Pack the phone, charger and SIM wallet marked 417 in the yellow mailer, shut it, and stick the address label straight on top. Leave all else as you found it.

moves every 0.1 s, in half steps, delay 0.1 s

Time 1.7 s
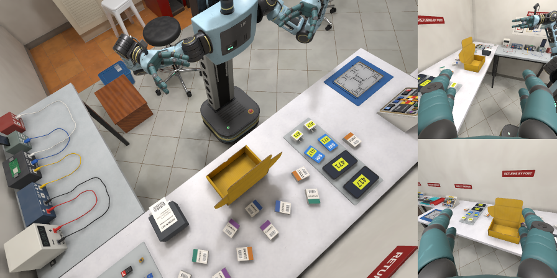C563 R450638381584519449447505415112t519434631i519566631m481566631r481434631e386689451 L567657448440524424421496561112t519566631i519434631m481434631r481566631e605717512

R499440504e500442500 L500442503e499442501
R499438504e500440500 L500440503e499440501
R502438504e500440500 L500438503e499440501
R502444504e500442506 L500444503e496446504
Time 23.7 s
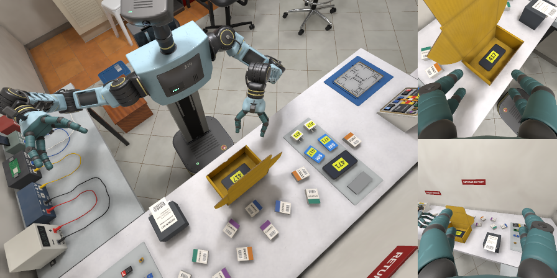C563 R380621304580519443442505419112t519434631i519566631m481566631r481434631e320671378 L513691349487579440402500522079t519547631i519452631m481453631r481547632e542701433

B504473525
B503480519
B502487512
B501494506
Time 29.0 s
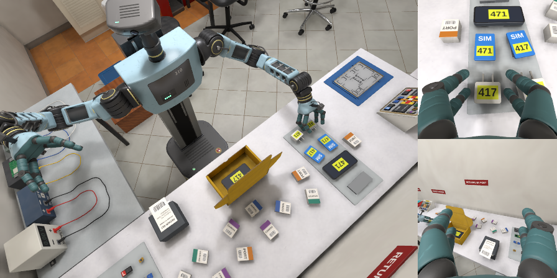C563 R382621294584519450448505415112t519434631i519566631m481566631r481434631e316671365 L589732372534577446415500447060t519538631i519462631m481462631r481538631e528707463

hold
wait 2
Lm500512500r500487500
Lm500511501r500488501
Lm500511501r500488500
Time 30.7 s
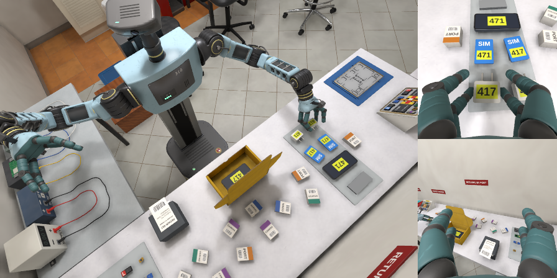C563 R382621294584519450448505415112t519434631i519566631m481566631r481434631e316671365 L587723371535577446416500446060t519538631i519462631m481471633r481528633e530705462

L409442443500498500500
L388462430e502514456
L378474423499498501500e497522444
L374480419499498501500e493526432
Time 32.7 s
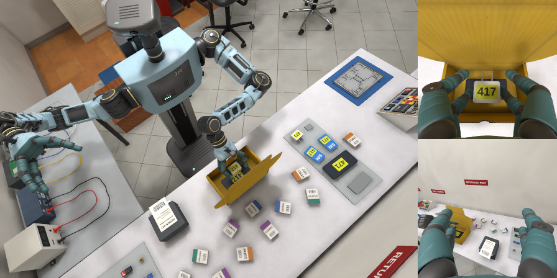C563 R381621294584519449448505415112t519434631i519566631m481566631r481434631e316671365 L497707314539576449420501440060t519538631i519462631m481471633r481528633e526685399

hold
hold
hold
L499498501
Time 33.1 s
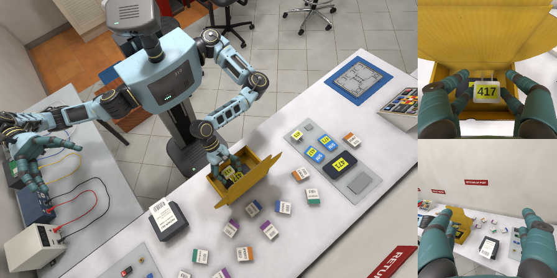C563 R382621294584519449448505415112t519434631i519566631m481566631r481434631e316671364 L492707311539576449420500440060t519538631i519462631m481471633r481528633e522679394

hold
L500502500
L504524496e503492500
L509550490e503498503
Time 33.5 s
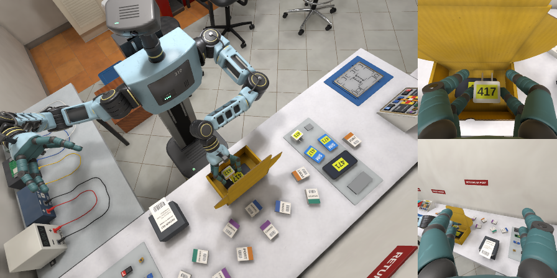C563 R381621294584519450448505415112t519434631i519566631m481566631r481434631e316671364 L492708310539577449420500440060t519538631i519462631m481471633r481528633e522679394

L513576488
L513592488
L509598492
L504592498
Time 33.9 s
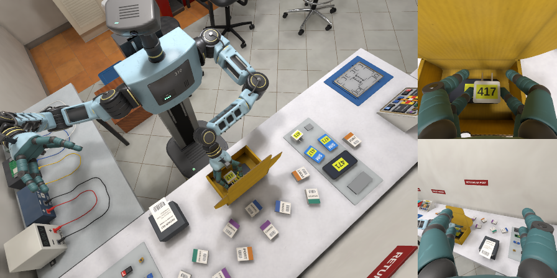C563 R381621294584519449448505415112t519434631i519566631m481566631r481434631e316671365 L493720308539577449420500440060t519538631i519462631m481471633r481528633e522682394

L501578501
L500558503
L500536503
hold
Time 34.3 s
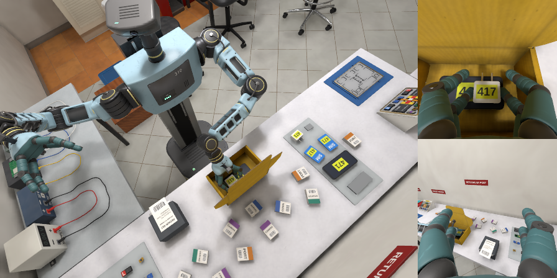C563 R381621294584519450448505415112t519434631i519566631m481566631r481434631e316671365 L494731308539576449420500440060t519538631i519462631m481471633r481528633e521686395

hold
hold
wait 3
L502498504
hold
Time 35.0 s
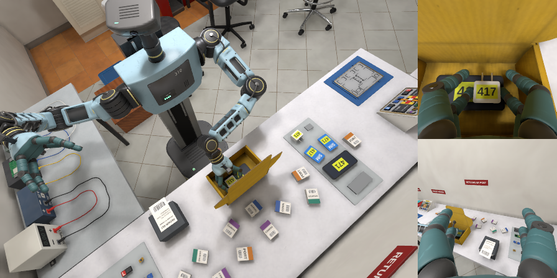C563 R381621294584519450448505415112t519434631i519566631m481566631r481434631e316671365 L494732308539577449420500440060t519538631i519462631m481471633r481528633e521686395

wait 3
Lm500506499r500494499
Lm500501500r500501500
Lt500502500i500498500m500498500r500502500
Lt500505500i500495500m500496500r500504500
Lt500505500i500495500m500489499r500510499
Lt500501500i500499500m500488498r500513498
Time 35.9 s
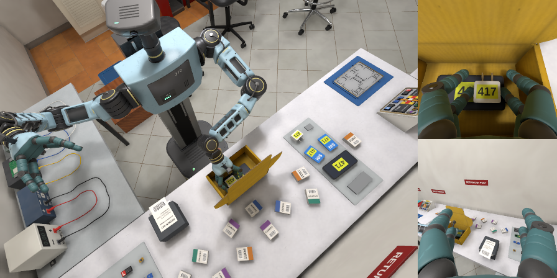C563 R381621294584519450448505415112t519434631i519566631m481566631r481434631e316671365 L494732308539577449420500440065t519541631i519460631m481468633r481531633e521686396

Lt500498500i500501500m500493498r500508498
Li500502500m500498499
Lr500499499
Lm500501500
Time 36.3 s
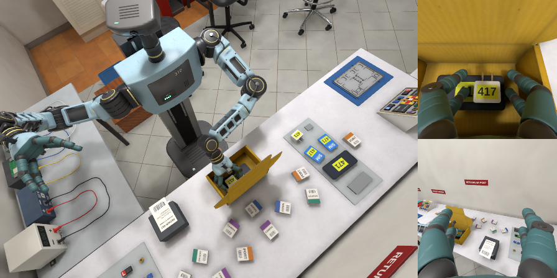C563 R381621294584519450448505415112t519434631i519566631m481566631r481434631e316671365 L494732308539577449420500440064t519540631i519460631m481460632r481540631e521686396

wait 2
L500484503
L500458503
L506428508
L514402518
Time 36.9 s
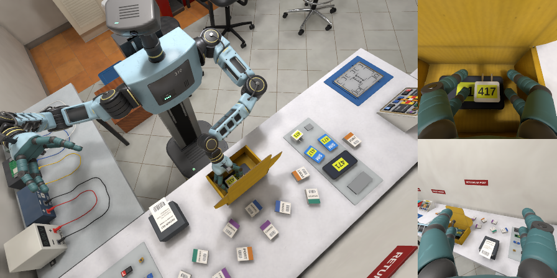C563 R381621294584519450448505415112t519434631i519566631m481566631r481434631e316671365 L494727308539577449420500440064t519540631i519460631m481460631r481540631e522684395

L533400538
L557414562499498499500
L581436586499496499500
L595456601499494499500
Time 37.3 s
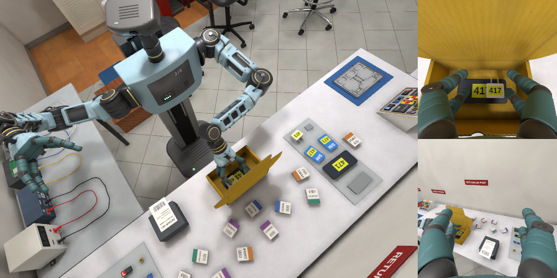C563 R381621294584519450448505415112t519434631i519566631m481566631r481434631e316671365 L501714315539576448421499439064t519540631i519460631m481460631r481540631e530679401

L603470610499494499500
L607480611500492497500
L612484608
L619486601501492499500
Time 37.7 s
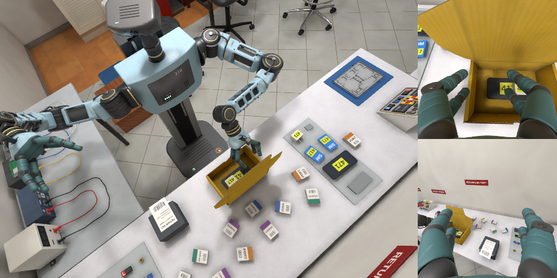C563 R382621294584519450448505415112t519434631i519566631m481566631r481434631e316671365 L515710329541575448422499437064t519540631i519460631m481460631r481540631e539677414

L627490589501492499500
L636492576499492499500
L642496557499492499500
L648500541
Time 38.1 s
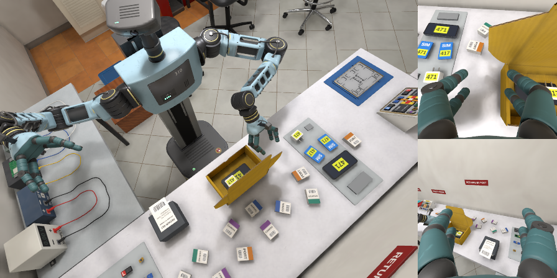C563 R381621294584519450448505415112t519434631i519566631m481566631r481434631e316671365 L537708342543575450425499434064t519540631i519460631m481460631r481540631e546674439

L651504522500494497500
L652508507498494496500
L653510494497492497500
L652512486497492497500
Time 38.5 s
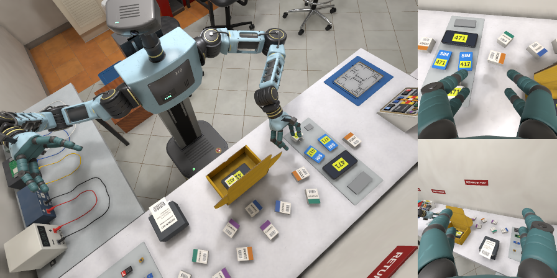C563 R382621294584519450448505415112t519434631i519566631m481566631r481434631e316671365 L560709344545574451427500432064t519540631i519460631m481460631r481540631e546673446

L651516481
L645520479497494497500
L624530482
L587544486
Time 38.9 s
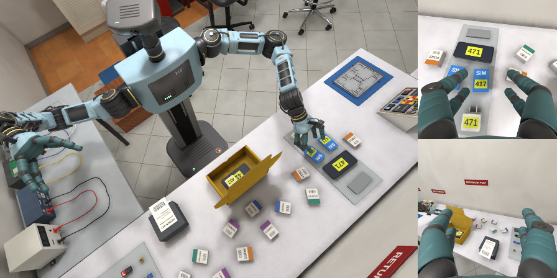C563 R382621294584519449448505415112t519434631i519566631m481566631r481434631e316671365 L582712340547574452429499430064t519540631i519460631m481460631r481540631e546674443

L551546494
L521534497500498497500
hold
hold
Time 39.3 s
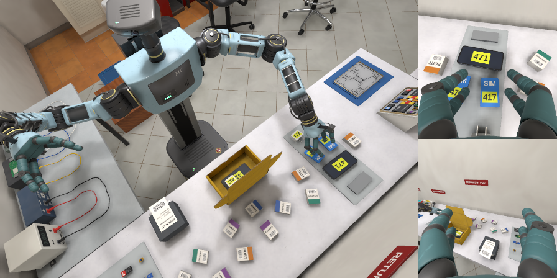C563 R382621294584519450448505415112t519434631i519566631m481566631r481434631e316671365 L589718339548573452430500429064t519540631i519460631m481460631r481540631e546676440

hold
hold
hold
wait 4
L498524496
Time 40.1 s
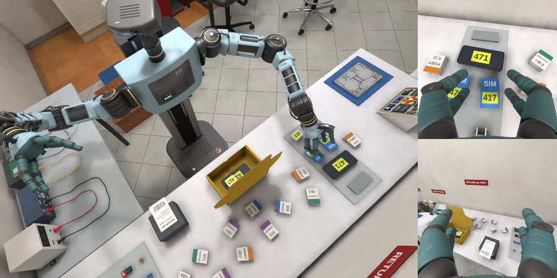C563 R382621294584519450448505415112t519434631i519566631m481566631r481434631e316671365 L589718339549573452430500429064t519540631i519460631m481460631r481540631e546676440

L497548492500502500500
L497570489
L497576492
L498566496
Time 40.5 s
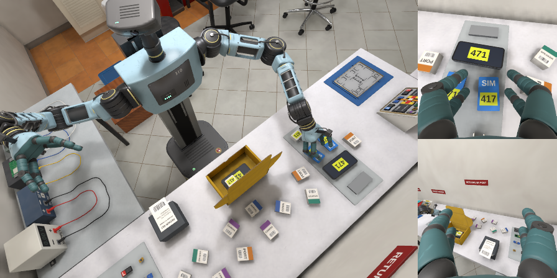C563 R382621294584519450448505415112t519434631i519566631m481566631r481434631e316671365 L588727337548573452429500429064t519540631i519460631m481460631r481540631e545679438

L497554500
L499534501
hold
hold
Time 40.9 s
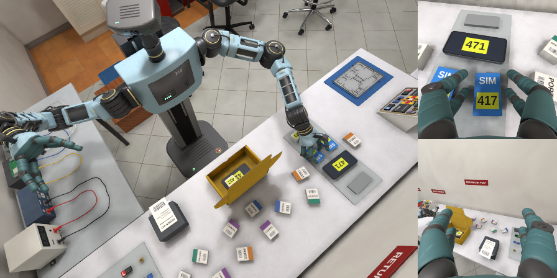C563 R382621294584519450448505415112t519434631i519566631m481566631r481434631e316671365 L588734337548573452429500429064t519540631i519460631m481460631r481540631e544682437

hold
L500500503
hold
Lm500501499
hold
hold
L500500503
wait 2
L500498503
L500496503
Lm500500501
hold
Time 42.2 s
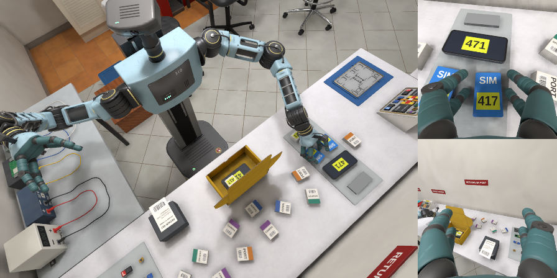C563 R382621294584519450448505415112t519434631i519566631m481566631r481434631e316671365 L588734337548573452429500429064t519540631i519460631m481461631r481540631e544682437

hold
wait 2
Lm500508500r500492500
Lm500514500r500487500
Lm500513500r500488500
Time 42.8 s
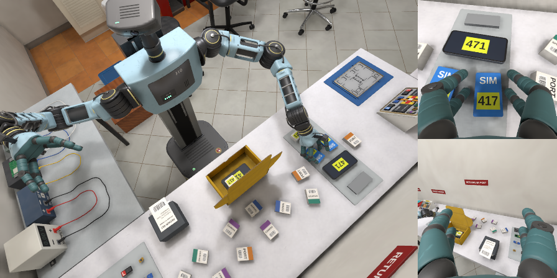C563 R382621294584519450448505415112t519434631i519566631m481566631r481434631e316671365 L589734337548573452429500429064t519540631i519460631m481464632r481536631e544682437

Lm500513500r500488500
Lm500513499r500488500
Lm500514498
hold
hold
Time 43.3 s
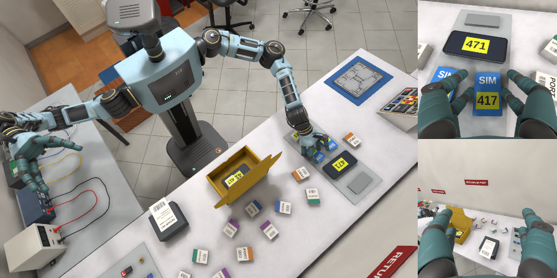C563 R381621294584519450448505415112t519434631i519566631m481566631r481434631e316671365 L588734337548573452429500429064t519540631i519460631m481470633r481532633e544682437

Lr500488498
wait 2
L499476501
L496450502
L482422505499502499500
L462410509
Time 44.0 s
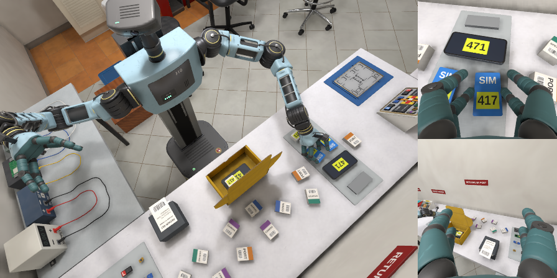C563 R382621294584519450448505415112t519434631i519566631m481566631r481434631e316671365 L588730337548573452429500429064t519540631i519460631m481470633r481532633e545680438

L432416517499504501500
L402428523499504501500
L377446527500506500500
L364456529500506500500e503480535
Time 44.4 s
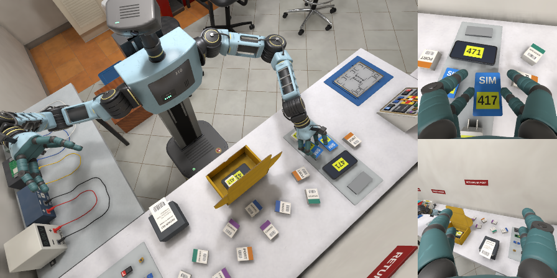C563 R382621294584519450448505415112t519434631i519566631m481566631r481434631e316671365 L580719339547573451428500431064t519540631i519460631m481470633r481532633e546677442

L357462528500506500500
L355466524501506501500
L352470516501506501500
L351472501501508501500
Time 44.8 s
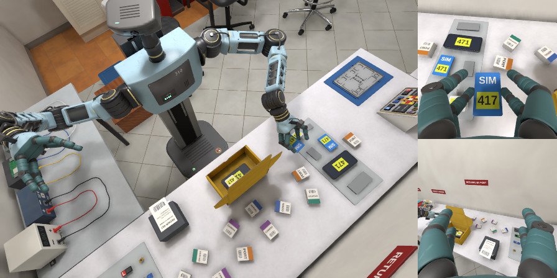C563 R382621294584519450448505415112t519434631i519566631m481566631r481434631e316671364 L559712343546573449426500433064t519540631i519460631m481470633r481532633e546675447

L352476486501508501500
L354480469501508501500
L358484451501508501500
L366488437499508501500
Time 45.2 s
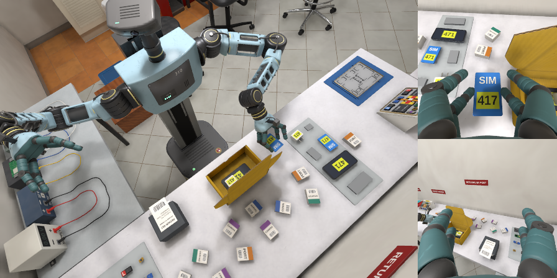C563 R382621294584519449448505415112t519434631i519566631m481566631r481434631e316671364 L534708342544573448423500436064t519540631i519460631m481470633r481532633e545676435

L375490424
L385494416499506501500
L402496423500506500500
L424498438
